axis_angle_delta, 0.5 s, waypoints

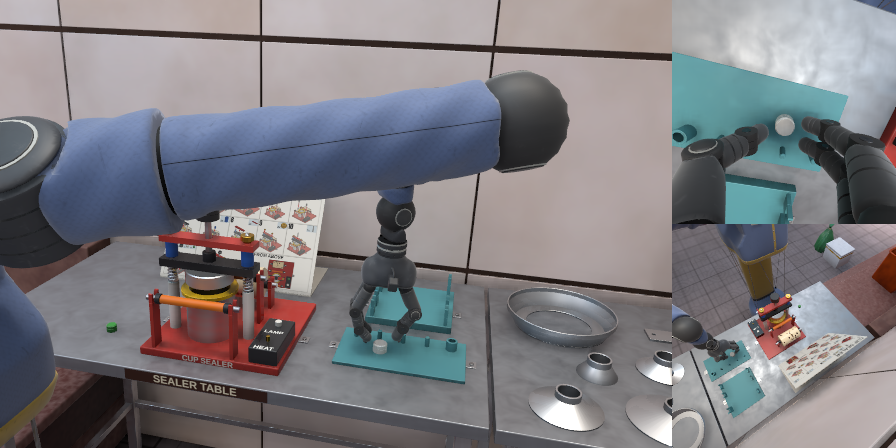R 642 -575 56, 0 4 -100, -17 98 4, 41, tips 0 -32 177, 15 32 178, -15 31 178. Base. Camera -452 -700 659, 93 20 -32, 22 -97 4

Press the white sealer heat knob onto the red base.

position: -0.1 0.0 -2.0; rotation: 0.82 0.56 -0.12 0.8; gripper: 2.3; thumb: 0.0 1.3 -0.4; index: 0.0 -1.0 -0.2; middle: 0.0 -1.0 -0.2
base: 0.0 0.1 0.0
